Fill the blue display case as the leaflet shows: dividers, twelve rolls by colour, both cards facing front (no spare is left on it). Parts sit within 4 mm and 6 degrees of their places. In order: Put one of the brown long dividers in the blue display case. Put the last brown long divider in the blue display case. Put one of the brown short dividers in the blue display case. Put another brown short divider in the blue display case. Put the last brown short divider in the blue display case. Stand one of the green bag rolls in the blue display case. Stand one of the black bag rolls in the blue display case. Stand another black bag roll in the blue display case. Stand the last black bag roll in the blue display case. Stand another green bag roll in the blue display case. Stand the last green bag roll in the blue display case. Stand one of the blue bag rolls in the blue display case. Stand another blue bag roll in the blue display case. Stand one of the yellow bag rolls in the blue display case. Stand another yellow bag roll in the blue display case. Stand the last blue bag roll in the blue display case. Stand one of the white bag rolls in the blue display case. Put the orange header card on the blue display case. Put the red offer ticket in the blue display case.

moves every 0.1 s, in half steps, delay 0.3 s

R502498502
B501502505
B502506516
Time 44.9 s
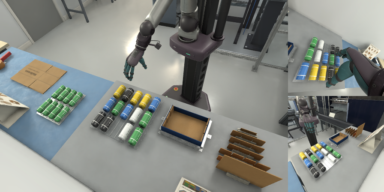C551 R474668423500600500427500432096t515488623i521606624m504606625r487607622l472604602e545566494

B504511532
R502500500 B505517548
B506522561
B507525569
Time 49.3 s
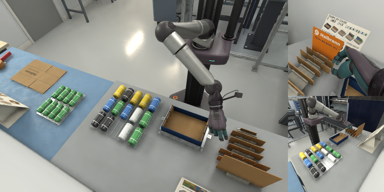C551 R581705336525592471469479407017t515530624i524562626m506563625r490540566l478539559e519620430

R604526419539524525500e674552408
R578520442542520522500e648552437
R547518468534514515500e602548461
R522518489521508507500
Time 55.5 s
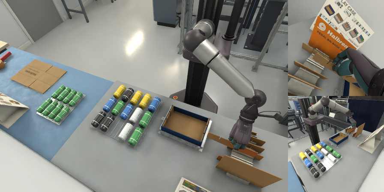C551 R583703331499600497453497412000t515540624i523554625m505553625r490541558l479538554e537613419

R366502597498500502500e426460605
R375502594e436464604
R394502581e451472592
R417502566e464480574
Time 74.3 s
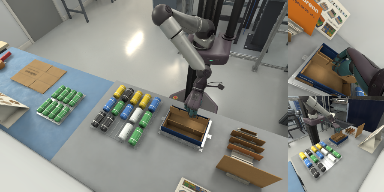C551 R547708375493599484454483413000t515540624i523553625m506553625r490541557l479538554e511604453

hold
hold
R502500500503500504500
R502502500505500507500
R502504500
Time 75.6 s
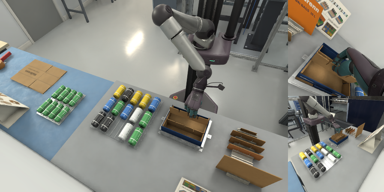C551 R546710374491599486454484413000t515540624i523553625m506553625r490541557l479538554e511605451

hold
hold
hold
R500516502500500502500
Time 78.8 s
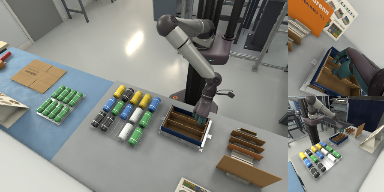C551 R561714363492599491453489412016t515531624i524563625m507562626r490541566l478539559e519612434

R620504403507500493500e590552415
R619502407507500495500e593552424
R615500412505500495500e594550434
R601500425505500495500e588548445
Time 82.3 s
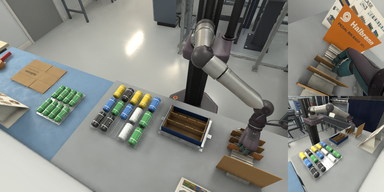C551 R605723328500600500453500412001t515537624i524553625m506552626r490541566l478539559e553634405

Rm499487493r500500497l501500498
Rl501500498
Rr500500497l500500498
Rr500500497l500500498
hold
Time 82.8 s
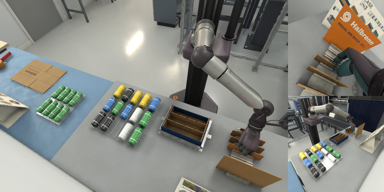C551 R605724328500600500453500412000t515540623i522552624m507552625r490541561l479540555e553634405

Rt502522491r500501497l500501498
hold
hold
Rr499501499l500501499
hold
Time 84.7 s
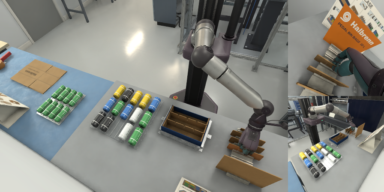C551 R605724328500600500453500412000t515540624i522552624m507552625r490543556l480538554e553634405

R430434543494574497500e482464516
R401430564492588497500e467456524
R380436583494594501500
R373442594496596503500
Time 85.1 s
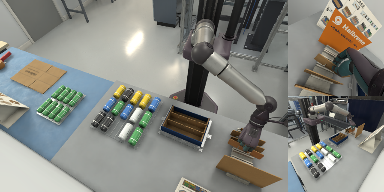C551 R601714330501600498438499421000t515540624i522553624m507552625r490543556l480538554e552627407

R369458602499596504500
R365468603501596506500
R364482601503594506500
R364490595507592505500
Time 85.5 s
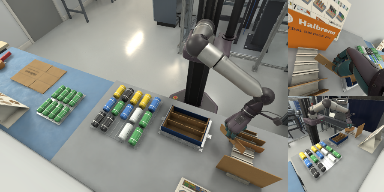C551 R582704343499600494406497465000t515540624i522553624m507552625r490543556l480538554e544619413

R383500577508584503500e464488526
R406508558508574503500e486488514
R441516535506552503500e506492501
R469520518506532501500e511500493
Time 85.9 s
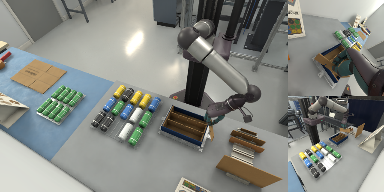C551 R559701360494600497402495518000t515540624i522553624m507552625r490543556l480538554e535615419

R489516507
R497508504502506500500
hold
hold
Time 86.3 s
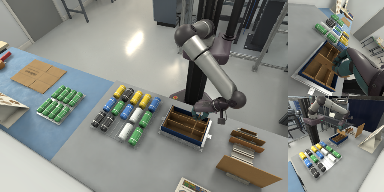C551 R549704366494600503412493546000t515540624i522553624m507552625r490543556l480538554e536614419

hold
R496508501501492496500
R492516499501486492500
R492524501499488492500
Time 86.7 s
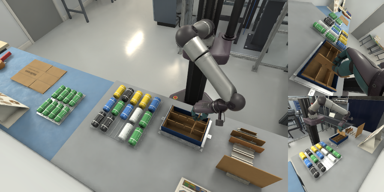C551 R549704366493600503412492547000t515540624i522553624m507552625r490543556l480538554e536615419

R494524501499492494500
R500522502
R500520502
R500520502
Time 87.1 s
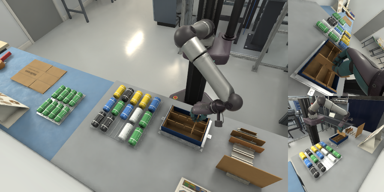C551 R548708365497600503409496542000t515540624i522553624m507552625r490543556l480538554e534616420

R500520502
hold
hold
hold
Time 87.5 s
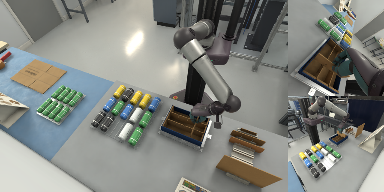C551 R549712365497600503409496541000t515540624i522553624m507552625r490543556l480538554e534618419

hold
R497510504
R497522504
R497536504
R500542502
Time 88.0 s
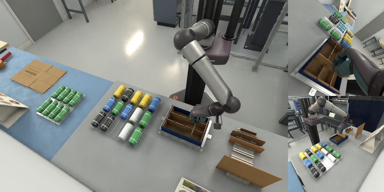C551 R549713365497600503409496541000t515540624i522553624m507552625r490543556l480538554e534618418

R500542502
R500538502
hold
R500510502
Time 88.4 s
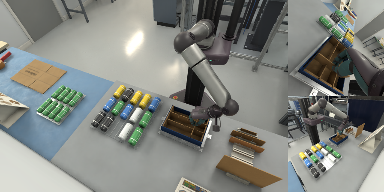C551 R549720365498600503409496541000t515540624i522553624m507552625r490543556l480538554e534622417

hold
hold
Rt501511496i499495498m499494497l500500501
Rt501500500i500499500m500499500l500500501
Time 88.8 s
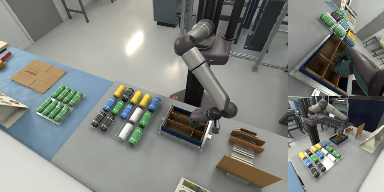C551 R549723365497600503409496541000t515540624i522553624m507552625r490543556l480538554e534624416

Rt500498500i500502500m500502500l501500500
Rt500496500i500504500m500504500l501500500
Rt500493500i500508500m500511499r500499502l500500501
Rt500492500i501508500r500497503l500500503
Rt500496500i501505500m500507500r500498506
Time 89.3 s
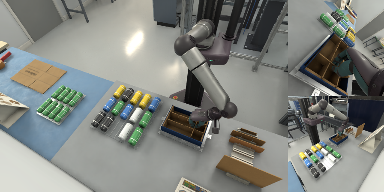C551 R549723365497600503409496541001t515537624i522554625m507553626r490543556l480538554e534624416

Rm500502500r500499504
R500490502r500500503l500501503
R500470502500496500500r500500502
R512454498500480500500i501500501r500500502l500501502
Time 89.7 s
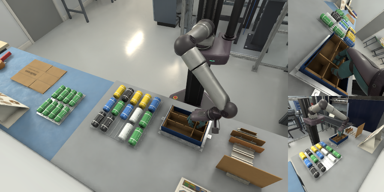C551 R549723365497600503409496541017t515531624i523562625m507563625r490540560l479538557e534624416

R536446489500456500500r500500502
R570452473500434500500r500500502
R603460457500420500500r500500502
R626474444498412500500r500500502
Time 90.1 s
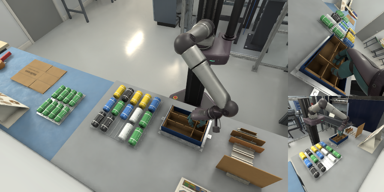C551 R550718365497600503407496536017t515531624i524562625m507563625r490540563l479539559e535619417

R637490438498410498500
R641504438498410498500e554514471
R642512436501412496500
R641512438499414496500
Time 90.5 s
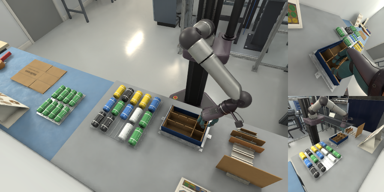C551 R567712357497600501401497490016t515531624i524562626m507563625r490540566l479539559e544615415

R639510438499416496500
R626508444499420496500
R603506455501430496500
R571508469501446496500
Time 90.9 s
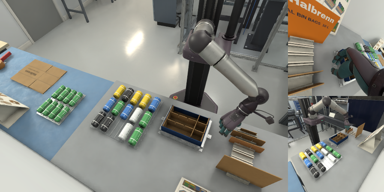C551 R591714346498600500419499442016t515531624i524562626m507563625r490540566l479539559e553619410

R538516485500464498500
R515518494498480498500
hold
hold
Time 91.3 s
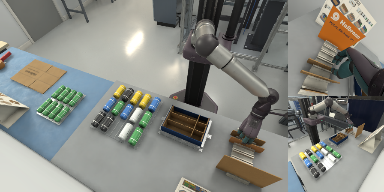C551 R608715338499600501447500415016t515531624i524562626m507563625r490540566l479539559e557622408

hold
hold
hold
R500512502
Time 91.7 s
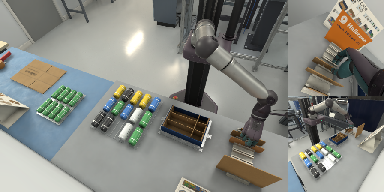C551 R609717337500600500453500412016t515531624i524562626m507563625r490540566l479539559e556623408

R500526502
R500534502
R500532502
R499520504e501520494
hold
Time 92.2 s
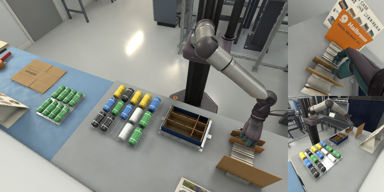C551 R609720337500600500452500412016t515531624i524562626m507563625r490540566l479539559e557625407

hold
hold
hold
Rt500503501i500494500m500496501
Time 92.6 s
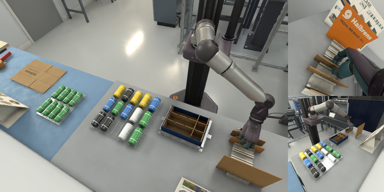C551 R609724337500600500452500412016t515531624i524562626m507563625r490540566l479539559e557627406

hold
Rt500504500i500494499m499495500
Rt500506500i499493500m499494500
Rt500506500m500494500
Ri500495500m500495500
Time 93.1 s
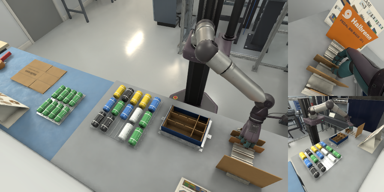C551 R609724337500600500452500412010t515533625i524557626m507560626r490540566l479539559e557627406

hold
Rt501510496i499493497m500496497r500500499
Rt502520491i497489495m499492495r500500497l500500498
Rt503526488i496486494m499489494l501500497
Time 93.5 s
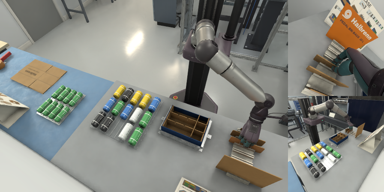C551 R609724337500600500452500412001t515537625i524553626m506554626r490540566l479539559e557627406

Rm499490495r500500497
Ri495486494r500500497l501501497
Rr500500497
Rr500500497l500500498
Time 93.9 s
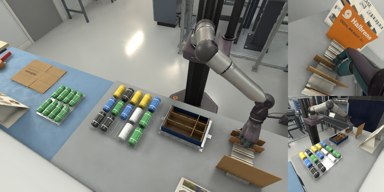C551 R609724337500600500452500412000t516539624i525552626m506552625r490540563l479539557e557627406

Rr500500497l500500498
hold
Rl501499500
hold
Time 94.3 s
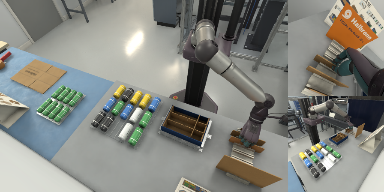C551 R609724337500600500452500412000t515539624i524552626m506552625r491540559l479539554e557627406

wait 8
R500476502
R496456503500504500500
R481440508496520497500
R457438517494542497500
R421432530492562497500
R391430544492572497500
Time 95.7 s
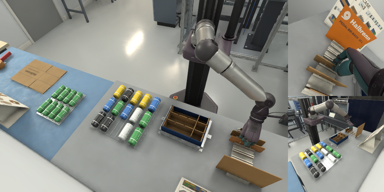C551 R609719337500600500451500413000t515539624i524552626m506552625r491540559l479538554e556624407

R371434560492578499500e448448540
R362444568494580501500
R359460576497580504500
R359470578499580504500
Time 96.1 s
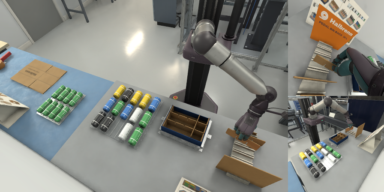C551 R596708342501600495424498435000t515539624i524552626m506552625r491540559l479538554e550614413

R356482582501580504500
R356490582503580504500
R354498580505580505500e443496535
R359500572508580503500
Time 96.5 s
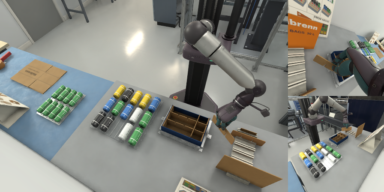C551 R573702354497600493403496476000t515540624i524552626m506552625r491540559l479538554e542608420

R375504560508574501500
R397508547508566499500
R434516530506546499500
R463522517504528499500
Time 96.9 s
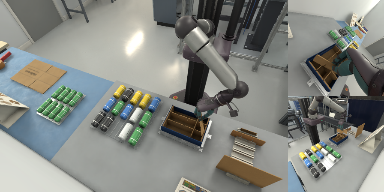C551 R548701367493600498403494522000t515540624i524552626m506552625r491540559l479538554e532607426

R487518508
R496510503502506500500
R500502502
hold
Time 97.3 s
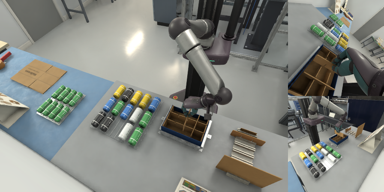C551 R537704372494600503412493546000t515540624i524552626m506552625r491540559l479538554e529610427

hold
R500508502496502499500
R498518502494502499500
R498524502494502499500
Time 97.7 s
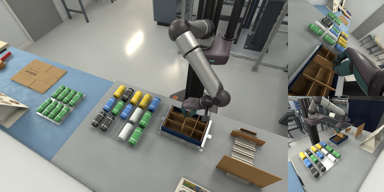C551 R537705372494600504412493548000t515540624i524552626m506552625r491540559l479538554e529611426

R498522502
R499520504
R499520504
R499522504
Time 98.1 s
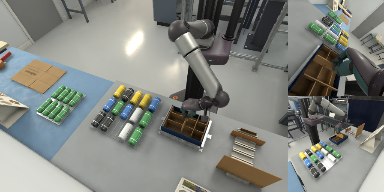C551 R537708372494600501413495549000t515540624i524552626m506552625r491540559l479538554e528612426

R500520502
hold
hold
hold
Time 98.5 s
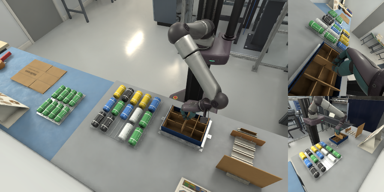C551 R537712372494600501413495549000t515540624i524552626m506552625r491540559l479538554e528614424

hold
R500510502
R500524502498500500500
R500538502
R500544502
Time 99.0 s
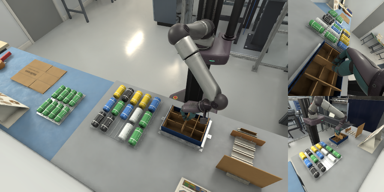C551 R537713372494600501413495549000t515540624i524552626m506552625r491540559l479538554e528615424

R500540502
R499536504
R500522502
hold
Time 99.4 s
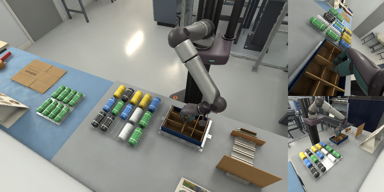C551 R537720372494600500413495549000t515540624i524552626m506552625r491540559l479538554e528619422

hold
hold
Rt502519493i497489496m499493497l500499500
Rt501506498i499496499m500497499l500500501
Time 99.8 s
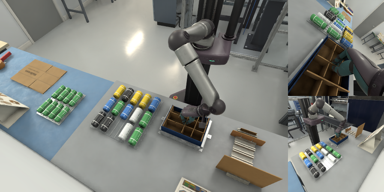C551 R537723372494600500413495549000t515540624i524552626m506552625r491540559l479538554e528621421

Rt500499500i500501500m500501500l500501500
Rt500497500i501505501m500503500l500501500
Rt500496500i500506500m500505500
Rt500492500i500513500m500510500r500500503l500500502
Rt500494500i500509499m500508500r500500504l500500503
Rt500497500i500504499m500505500r500499504
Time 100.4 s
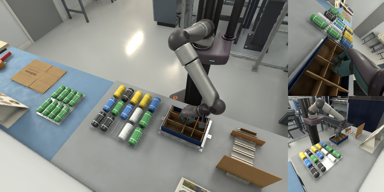C551 R537723372494600500413495549003t515537624i524555627m506554625r491540558l479539554e528621421

Rm500501500r500500502
Rr500500502l500500502
R500496502r500500502
R500480502500496500500
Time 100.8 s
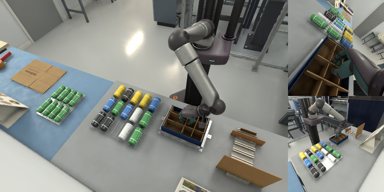C551 R537723372494600500413495549017t515531624i524563626m506563625r491540562l479539557e528621421

R504460501500490500500r499500502l500500502
R527446495500472500500e506464513
R556442487500450500500e517458510
R594450476502432498500
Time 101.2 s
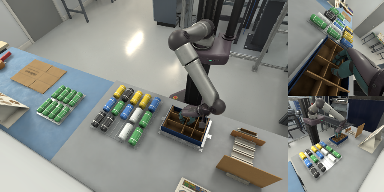C551 R537721372494600500412495548016t515531624i524562625m506563625r491540564l478539558e528619422

R624462464502422498500
R641480456502418498500
R647494453500418498500l501500500
R647506453500420498500
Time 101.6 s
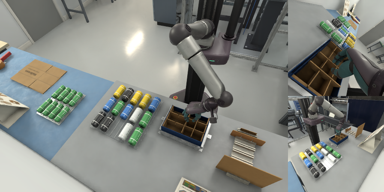C551 R547712369495600499402495521016t515531624i524562625m506563625r490540566l478539560e533612422

R647512453501422496500e558520461
R647514453503422496500e555526463
R647514453503424496500e555530465
R645510453500426498500e555526469
